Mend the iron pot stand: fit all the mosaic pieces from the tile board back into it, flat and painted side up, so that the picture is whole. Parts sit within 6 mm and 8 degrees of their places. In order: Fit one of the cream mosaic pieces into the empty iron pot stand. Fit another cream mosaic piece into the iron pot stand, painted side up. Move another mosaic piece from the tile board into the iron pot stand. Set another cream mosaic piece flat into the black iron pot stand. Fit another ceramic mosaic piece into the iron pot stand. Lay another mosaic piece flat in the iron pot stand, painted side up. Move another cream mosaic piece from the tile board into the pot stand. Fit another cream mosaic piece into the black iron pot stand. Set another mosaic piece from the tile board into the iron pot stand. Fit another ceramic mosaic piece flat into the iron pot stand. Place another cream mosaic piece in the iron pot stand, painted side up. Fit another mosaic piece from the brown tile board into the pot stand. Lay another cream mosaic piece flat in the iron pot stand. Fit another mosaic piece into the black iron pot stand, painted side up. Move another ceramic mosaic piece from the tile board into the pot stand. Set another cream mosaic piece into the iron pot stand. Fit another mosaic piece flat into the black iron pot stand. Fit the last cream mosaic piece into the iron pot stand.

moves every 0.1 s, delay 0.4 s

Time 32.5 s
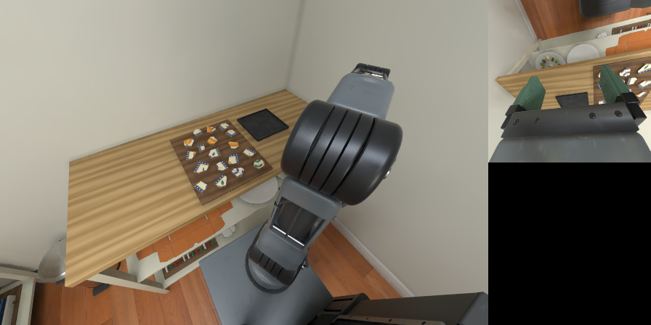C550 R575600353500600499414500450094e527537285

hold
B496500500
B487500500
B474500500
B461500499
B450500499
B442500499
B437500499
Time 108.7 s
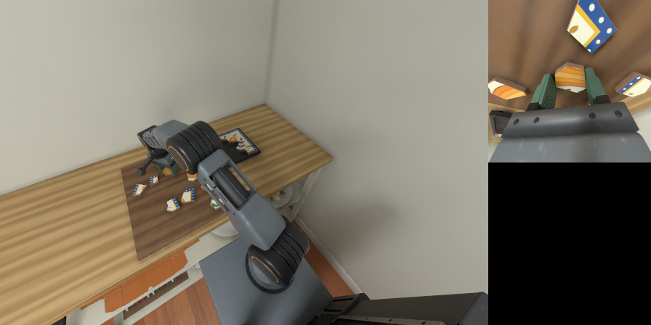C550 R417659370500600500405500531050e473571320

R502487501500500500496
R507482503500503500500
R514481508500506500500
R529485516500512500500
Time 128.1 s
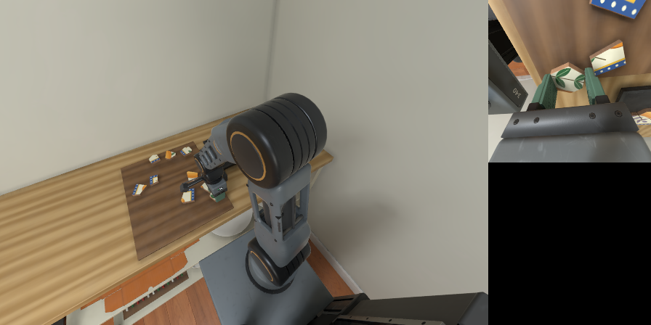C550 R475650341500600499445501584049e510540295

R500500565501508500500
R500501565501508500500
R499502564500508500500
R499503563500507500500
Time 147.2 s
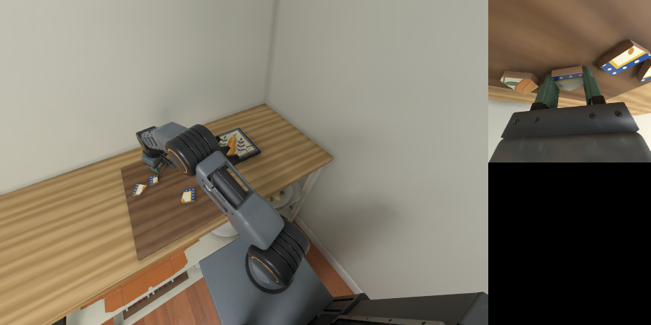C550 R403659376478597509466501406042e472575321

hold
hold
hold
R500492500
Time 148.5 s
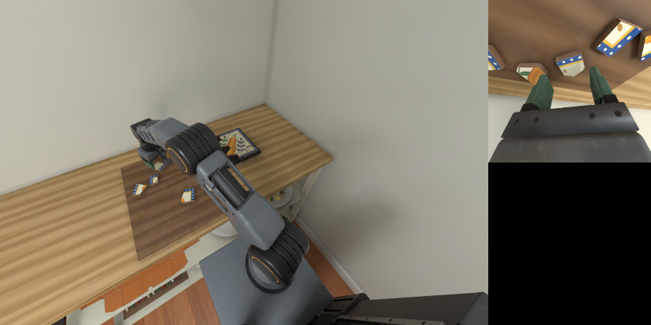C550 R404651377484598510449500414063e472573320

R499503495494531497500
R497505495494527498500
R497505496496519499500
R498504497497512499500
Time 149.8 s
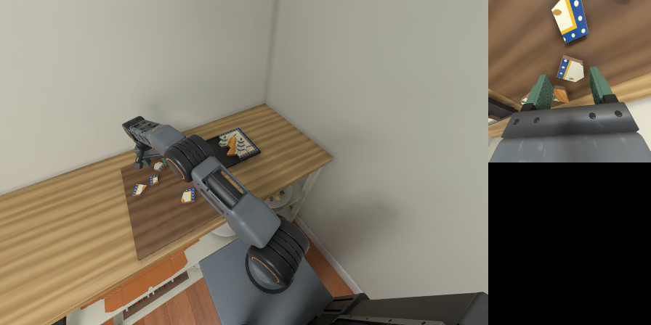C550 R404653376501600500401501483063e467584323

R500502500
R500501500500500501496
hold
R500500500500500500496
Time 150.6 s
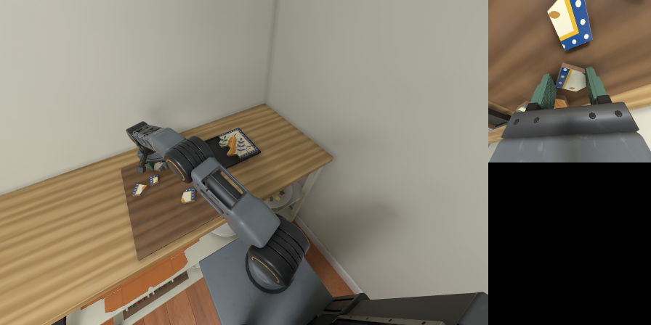C550 R404659376500600500401500483052e466586324

R504481503500496500500
R509481506500490500500
R516485512500481500500
R523491518500472500500
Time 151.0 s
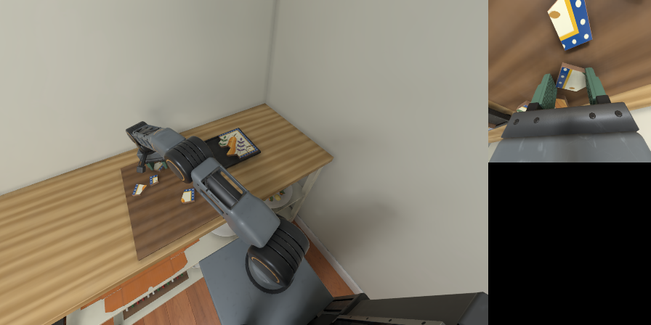C550 R404657376501600500401501483050e467585324

R529496522500467500500
R530498523501465500500
R531500523501464500500
R531500523500463500500
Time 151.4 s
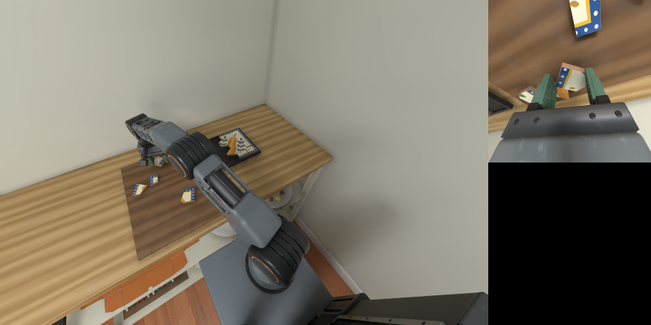C550 R409650380501600500407500463050e471581325

R531500523500463500500
R530500522500463499500
R530500522500463499500
R531500523500463500500
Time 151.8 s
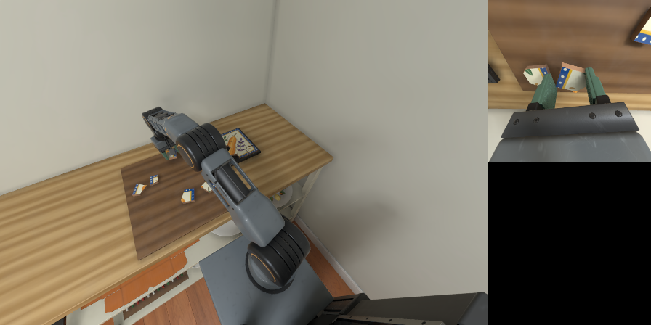C550 R422650389500600500437500422050e477577329

R531499523500464500500
R531499522501464500500
R530500522501463500500
R531500523500463500500
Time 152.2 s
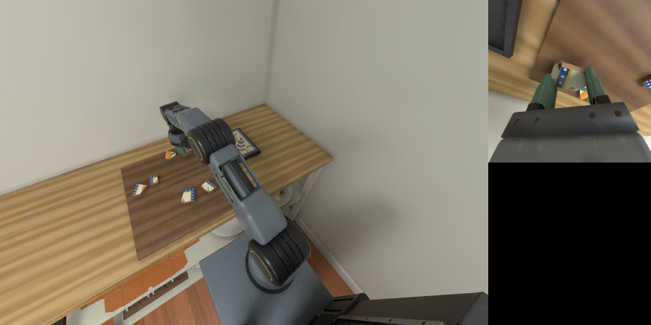C550 R433650398500600500480500402050e481577332

R531501523500463499500
R531502522500464499500
R528504520500467500500
R524507517500472500500
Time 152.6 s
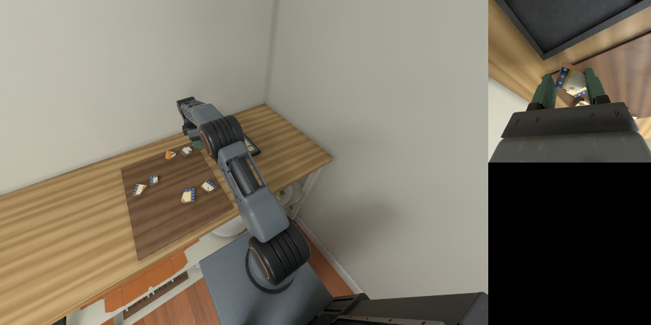C550 R448649408500600500539500408050e489578338

R517507512500480500500
R510506507500487500500
R504503504
R501501501501498500500
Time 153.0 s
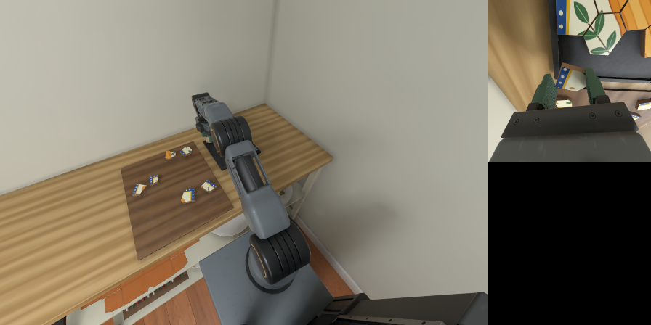C550 R460651417500600499578500438050e494583343

hold
hold
R500504500500500499500
R501507500
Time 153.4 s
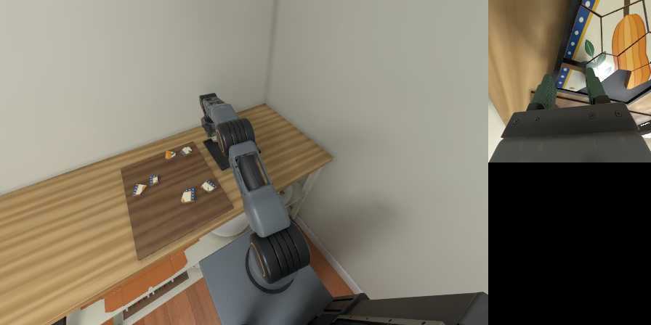C550 R464653420500600499587500451050e495584344

R501506499
R501503498
R501503499
R500504500
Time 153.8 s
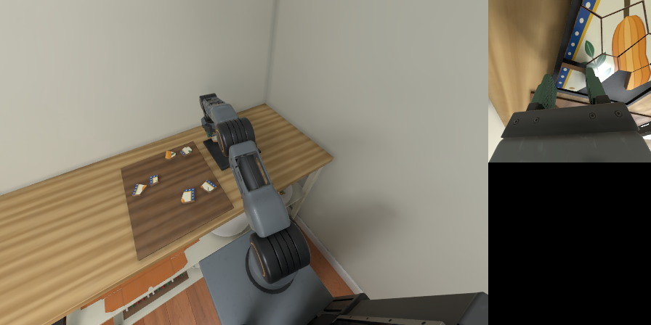C550 R464654420501600500588499452050e495585344

R501503501
R501501502500500500510
R501500502500500500507
hold
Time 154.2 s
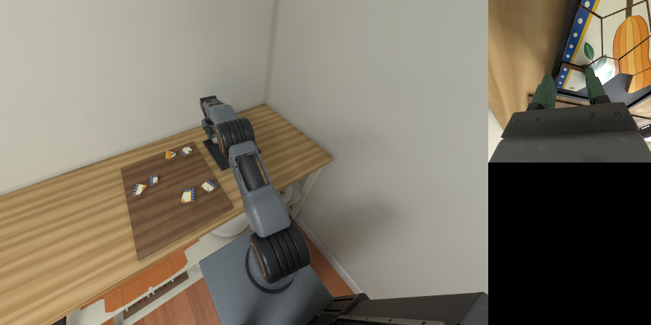C550 R464656420501600500588499452050e495584344

hold
hold
hold
hold
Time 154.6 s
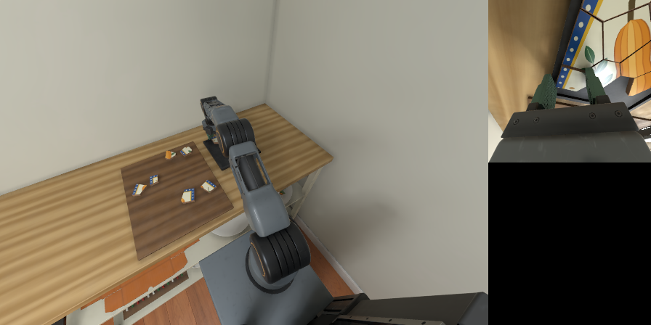C550 R465657420501600500588499452050e495585344

hold
R500494500
R499489499500500500504
R494487497500498500500
R487489493500495500500
R474491487500491500500
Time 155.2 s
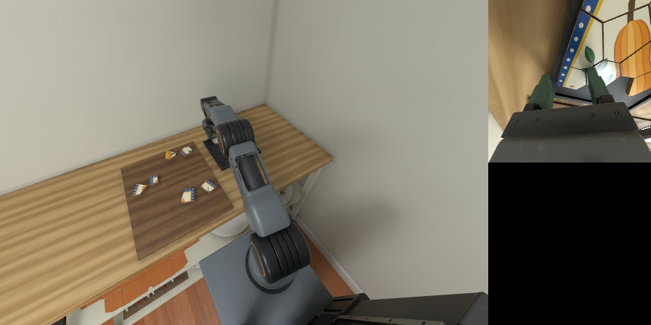C550 R465656420501600500588499452057e495585344

R463494481500487500500
R456498478499484500500
R453500477499482500500
R452500477500482500500
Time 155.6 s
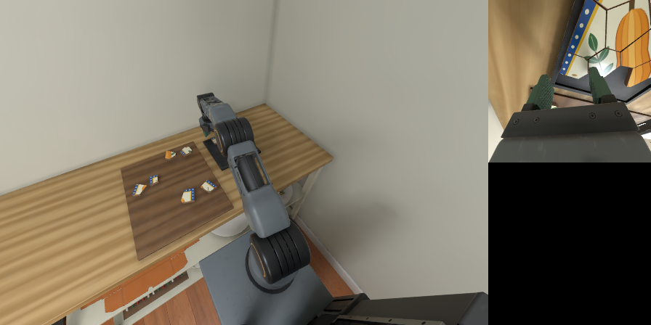C550 R459651417501600500591499458061e492583342

R452500476500482500500
R452501476500482501500
R453502477500483501500
R457503478500484500500
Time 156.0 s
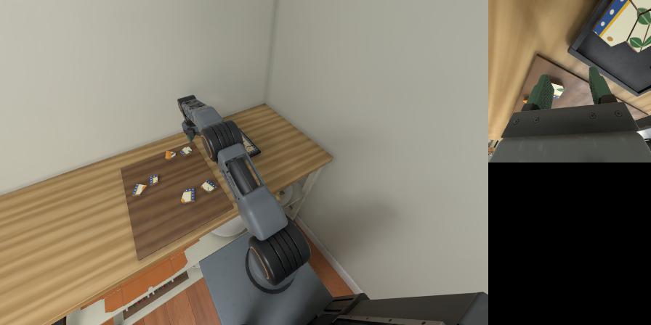C550 R442650409501600500598499479061e486583339

R463505481500486500500
R474505487500490501500
R485504492500495501500
R493501496500498500500
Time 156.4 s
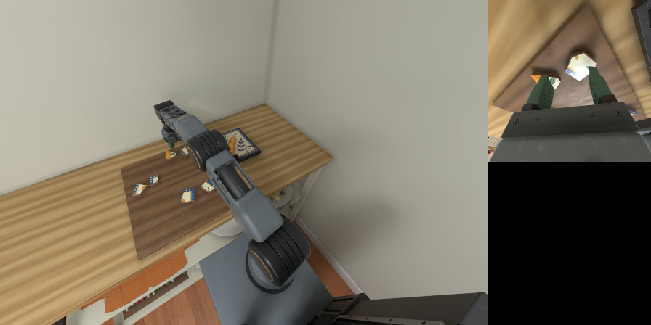C550 R422651399501600500600499504061e476589335

hold
hold
R501500501
hold
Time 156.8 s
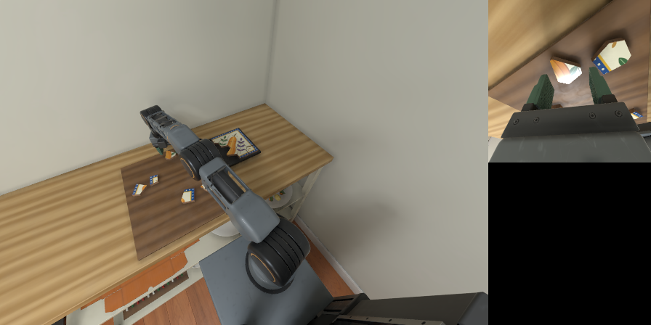C550 R412652394500600500599500517061e470596333

hold
R500508500499500501497
R500516500
R500516501
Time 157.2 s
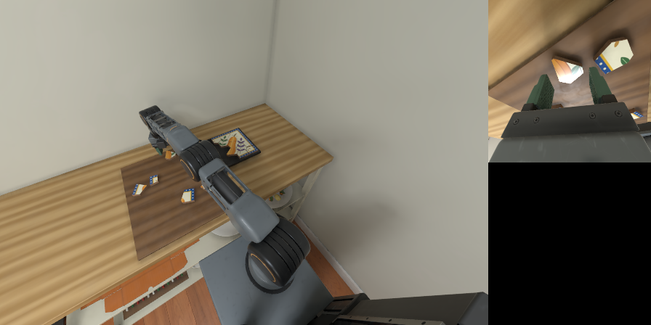C550 R412653394501600500599499517061e470598333

R500509501
R500504500500500500496
hold
R500500500500500500496
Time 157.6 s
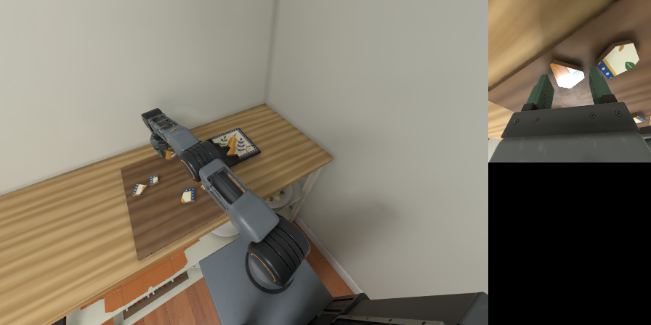C550 R412657394500600499599500517059e470598333

hold
R500500500500499500496
hold
R500500500500500500500
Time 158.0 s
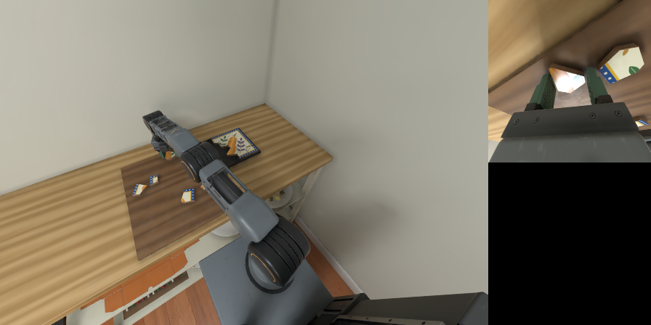C550 R412658394500600499599500517050e469600333

R500499500
R500494500500500500496
R501487500500501500500
R503482500500505500500
R506481501500510500500
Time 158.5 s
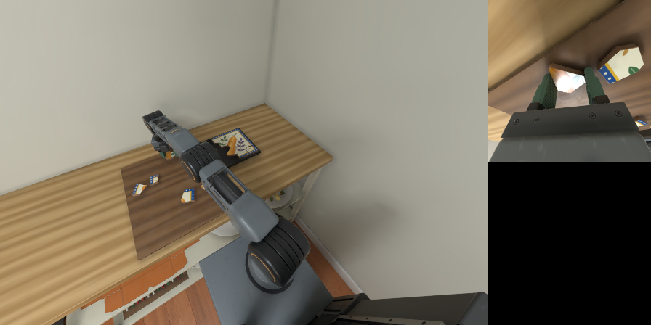C550 R412658394500600499598500518049e469600333

R512485502500520500500
R518491502500529500500
R521495503500535500500
R522498504500537500500
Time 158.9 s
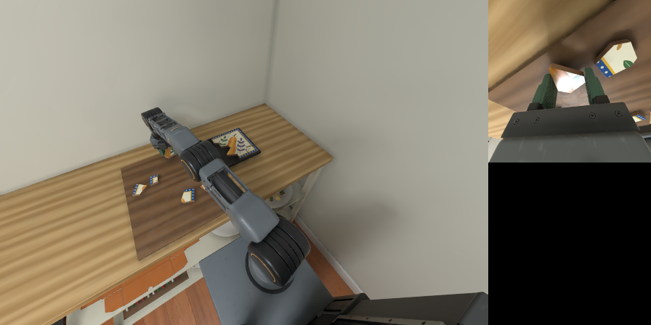C550 R412654394500600499599500515049e470597333

R523500504500538500500
R523500503500539500500
R523499503500539500500
R523499503500538500500
